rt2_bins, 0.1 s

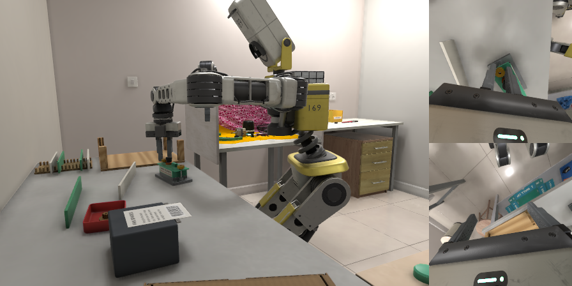R 309 -171 915, 0 0 -100, 0 100 0, 110. L 452 127 806, -1 0 -100, -99 14 1, 21. Base. Camera 284 1124 1022, 0 -99 -17, -100 1 -2

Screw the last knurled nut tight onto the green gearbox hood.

0 128 128 128 128 128 128 0 128 128 128 129 128 137 184 128 128 128
